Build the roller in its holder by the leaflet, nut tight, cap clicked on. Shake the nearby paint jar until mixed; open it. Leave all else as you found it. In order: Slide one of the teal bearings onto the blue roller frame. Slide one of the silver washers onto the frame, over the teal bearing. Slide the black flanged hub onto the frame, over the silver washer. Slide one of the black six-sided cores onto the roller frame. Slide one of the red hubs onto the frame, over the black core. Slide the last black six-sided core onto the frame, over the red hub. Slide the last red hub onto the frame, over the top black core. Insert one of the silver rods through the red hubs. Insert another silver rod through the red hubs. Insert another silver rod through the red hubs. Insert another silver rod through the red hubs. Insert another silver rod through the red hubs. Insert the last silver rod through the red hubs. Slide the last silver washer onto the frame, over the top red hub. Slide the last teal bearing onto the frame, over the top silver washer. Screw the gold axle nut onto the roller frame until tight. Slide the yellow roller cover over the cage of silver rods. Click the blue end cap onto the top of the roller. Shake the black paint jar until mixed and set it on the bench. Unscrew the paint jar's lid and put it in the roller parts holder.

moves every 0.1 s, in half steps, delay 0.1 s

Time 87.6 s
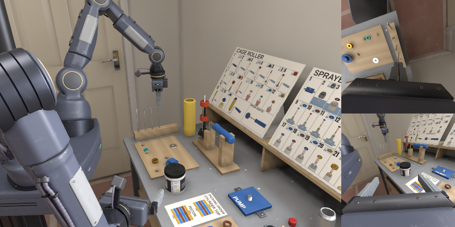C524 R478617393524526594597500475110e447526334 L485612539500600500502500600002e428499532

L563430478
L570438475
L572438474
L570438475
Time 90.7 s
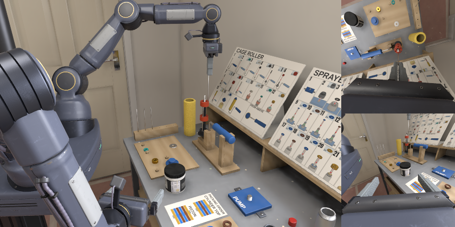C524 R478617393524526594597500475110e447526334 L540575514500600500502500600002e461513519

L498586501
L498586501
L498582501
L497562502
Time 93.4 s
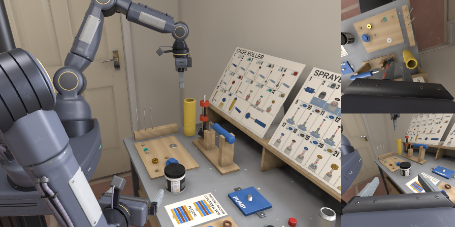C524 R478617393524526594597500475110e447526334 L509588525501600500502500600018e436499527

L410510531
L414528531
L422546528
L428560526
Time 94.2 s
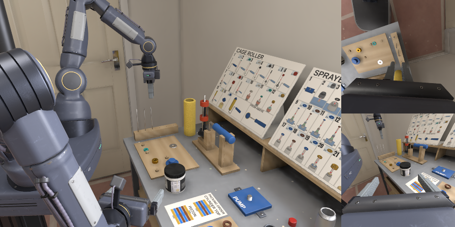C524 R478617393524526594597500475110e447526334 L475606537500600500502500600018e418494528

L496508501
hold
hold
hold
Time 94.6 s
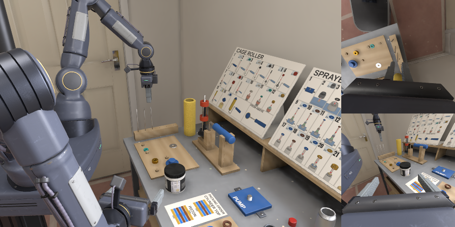C524 R478617393524526594597500475110e447526334 L474609537500600500502500600018e419495529

L497526500500498500500
L494548499
L494544499
L497528500
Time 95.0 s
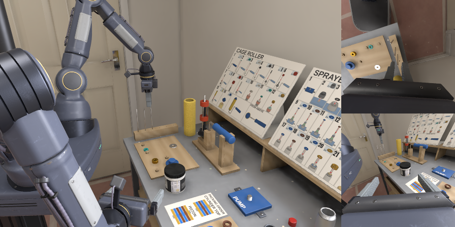C524 R478617393524526594597500475110e447526334 L473615537500600500501500600018e423496530

L497512500
L497502500
hold
L497498500500500500482
hold
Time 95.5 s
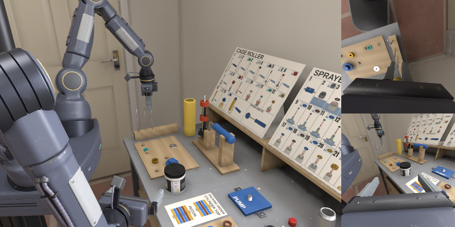C524 R478617393524526594597500475110e447526334 L473618537500600500501500600018e425498531

hold
hold
hold
hold
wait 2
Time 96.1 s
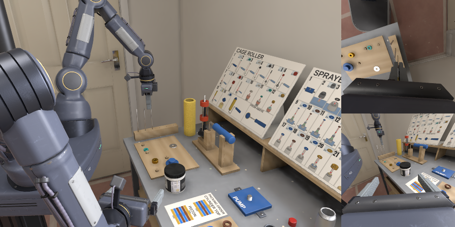C524 R478617393524526594597500475110e447526334 L473618537500600500501500600002e425497531

L498492501
L500456500
L504420499
L529414492
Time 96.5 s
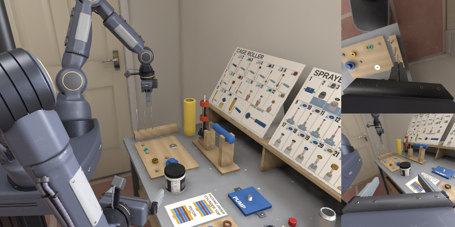C524 R478617393524526594597500475110e447526334 L473612537500600500501500600002e422496530

L556428483
L571436480
L576438479
L577436478e535510508
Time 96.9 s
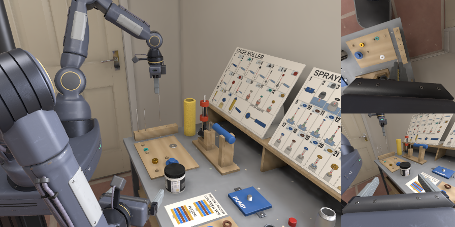C524 R478617393524526594597500475110e447526334 L486596533500600500501500600002e420494527

L576438479
L576436479
L574438477
L574438477
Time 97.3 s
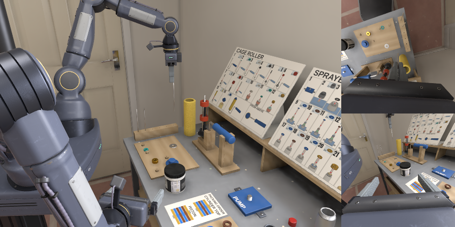C524 R478617393524526594597500475110e447526334 L503582528500600500501500600002e428496528

L576438479
L577436478
L573440478
L569448481
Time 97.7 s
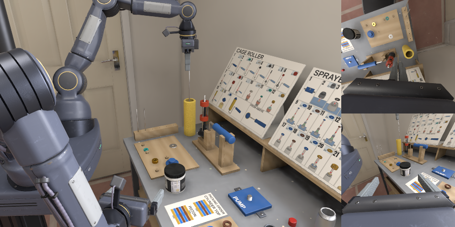C524 R478617393524526594597500475110e447526334 L520568523500600500501500600002e440501526

L563460482
L538484491
L510502498
hold
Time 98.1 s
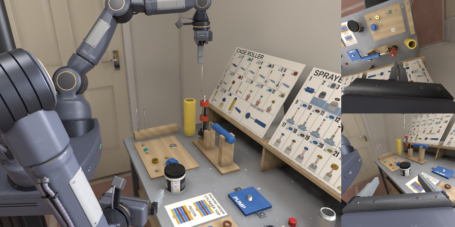C524 R478617393524526594597500475110e447526334 L531562520500600500501500600002e452506522

L497502502
hold
hold
hold
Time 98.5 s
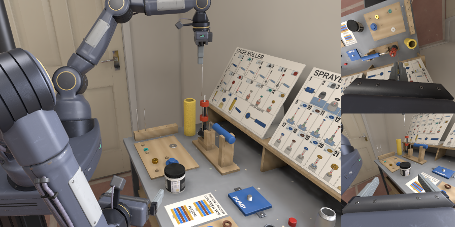C524 R478617393524526594597500475110e447526334 L531563520500600500501500600002e452507522

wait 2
L495500486
L495504472500500503500
L494504467
L495506472500500503500
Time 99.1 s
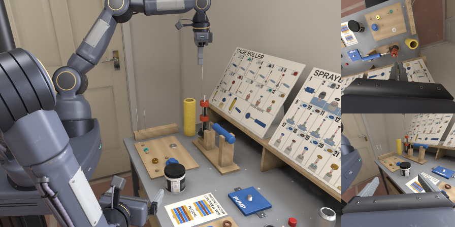C524 R478617393524526594597500475110e447526334 L531563517499600500501500600002e452506521

L496508483
L495516493
L497524500
L498532501
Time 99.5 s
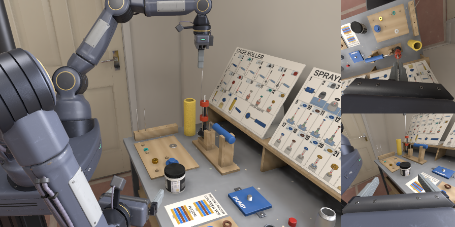C524 R478617393524526594597500475110e447526334 L530566513498600500501500600002e453506520

L498554501
L498576501
L497586502
L497586502
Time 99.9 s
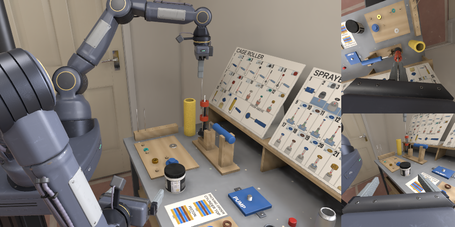C524 R478617393524526594597500475110e447526334 L530577513498600500501500600002e454508521

L497584500
L498580501
L498558501
L497534500
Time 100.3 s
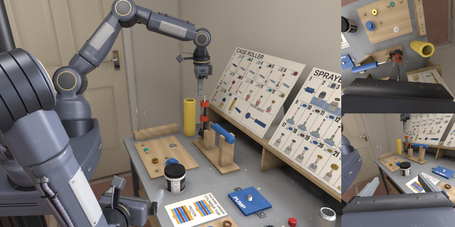C524 R478617393524526594597500475110e447526334 L530596513498600500501500600002e458512523

L497514500
L498504501
hold
hold
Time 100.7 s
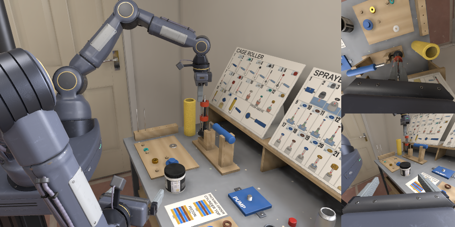C524 R478617393524526594597500475110e447526334 L530601513498600500501500600002e459513523

L498498501500500500515
L498498501500500500510
hold
hold
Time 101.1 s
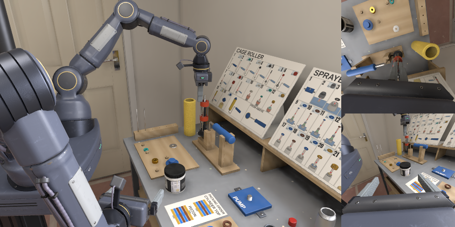C524 R478617393524526594597500475110e447526334 L530601513498600500501500600002e459513523

hold
hold
L496478501500502500500
L491442501500504500500e482486505
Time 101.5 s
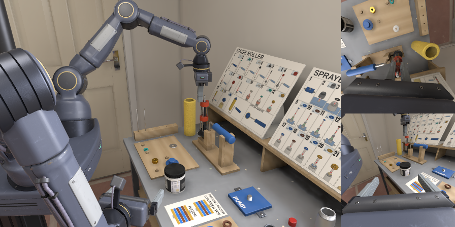C524 R478617393524526594597500475110e447526334 L530601513498600500501500600012e459513523

L470442509500514500500
L434482524500530500500
L410512531499542498500
L404520533499546498500
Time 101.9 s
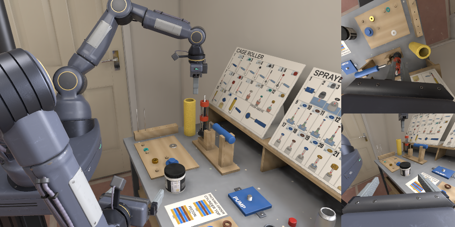C524 R478617393524526594597500475110e447526334 L523593516498600500513500599012e451507526

L403522532500546500506
L404522530500546500500
L404520530500546500500
L404520530500546500500
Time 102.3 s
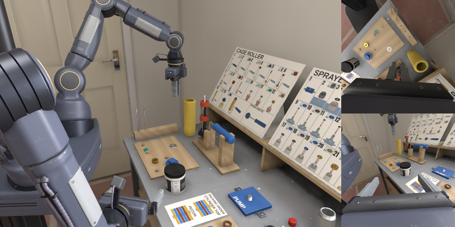C524 R478617393524526594597500475110e447526334 L502598522499600501546500589012e435501531

L403522532500548500500
L405520532498546501500
L405524532498544501500
L412528528500542500500
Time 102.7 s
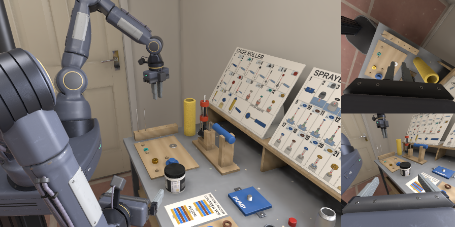C524 R478617393524526594597500475110e447526334 L482603529500600500574500567018e420496531

L432526521500532500500
L465520512500516500500
L491512504
hold
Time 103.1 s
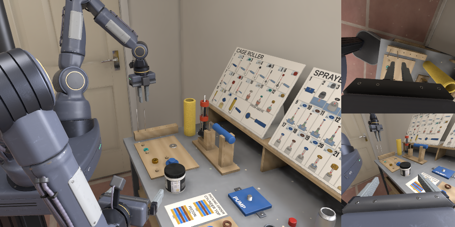C524 R478617393524526594597500475110e447526334 L468608534500600500587500549018e413494529

L497500500500500500500
hold
hold
hold
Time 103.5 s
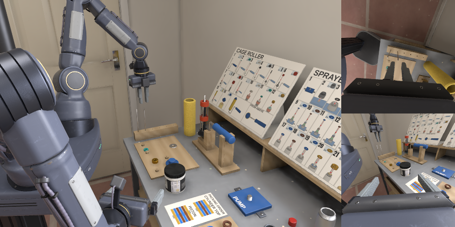C524 R478617393524526594597500475110e447526334 L468609533500600500587500548018e414494529

L499524498
L498548497
L498546497
L500526500
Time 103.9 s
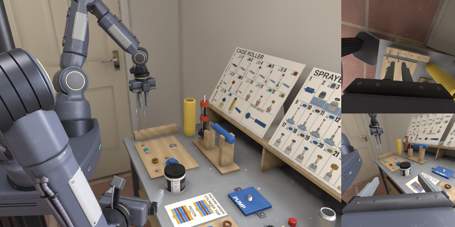C524 R478617393524526594597500475110e447526334 L468616533500600500587500549018e418496532

L497512500
hold
hold
L498498501500500500482
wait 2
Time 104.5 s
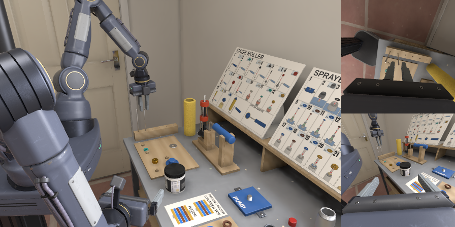C524 R478617393524526594597500475110e447526334 L468618533500600500587500549018e420497533

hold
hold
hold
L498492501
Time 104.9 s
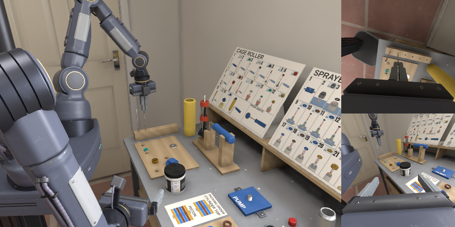C524 R478617393524526594597500475110e447526334 L468618533500600500587500549002e420497533

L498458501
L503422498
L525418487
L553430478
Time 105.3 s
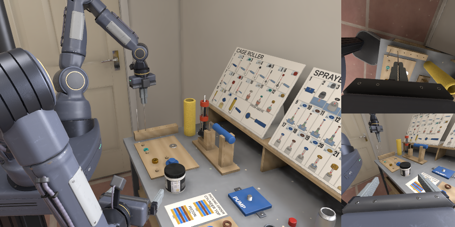C524 R478617393524526594597500475110e447526334 L469607533500600500587500549003e414494529

L571442472
L574446470
L573444468
L570446468
